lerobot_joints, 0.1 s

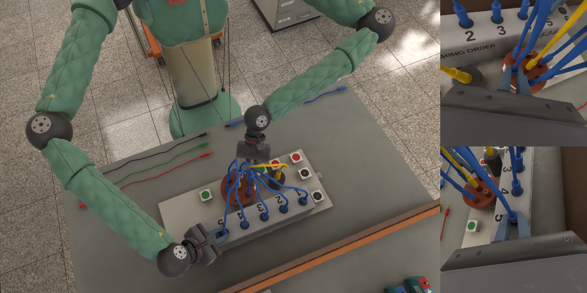R joints 83 36 -97 66 -42 70 -89, 928 -175 991, -19 70 -69, 97 26 0, 16. L joints 79 36 -98 114 -148 54 67, 782 -17 979, 64 -36 -68, -49 -87 0, 11. Torso joints 756. Base. Camera 1082 -182 1952, -42 10 -90, 35 93 -6
{"right_j1.pos": 83.1, "right_j2.pos": 36.4, "right_j3.pos": -97.2, "right_j4.pos": 66.1, "right_j5.pos": -42.3, "right_j6.pos": 70.4, "right_j7.pos": -89.2, "right_grip.pos": 15, "left_j1.pos": 79.2, "left_j2.pos": 36.4, "left_j3.pos": -98.1, "left_j4.pos": 113.8, "left_j5.pos": -147.5, "left_j6.pos": 54.4, "left_j7.pos": 67.4, "left_grip.pos": 10, "t1.pos": 755.8, "forward.pos": 0.0, "left.pos": 0.0, "turn_left.pos": 0.0}

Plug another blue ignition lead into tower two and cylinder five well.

{"right_j1.pos": 83.9, "right_j2.pos": 36.7, "right_j3.pos": -97.6, "right_j4.pos": 67.3, "right_j5.pos": -43.5, "right_j6.pos": 69.9, "right_j7.pos": -87.8, "right_grip.pos": 0, "left_j1.pos": 80.0, "left_j2.pos": 36.3, "left_j3.pos": -98.0, "left_j4.pos": 113.9, "left_j5.pos": -144.8, "left_j6.pos": 55.3, "left_j7.pos": 66.2, "left_grip.pos": 0, "t1.pos": 753.6, "forward.pos": 0.1, "left.pos": 0.0, "turn_left.pos": 0.0}
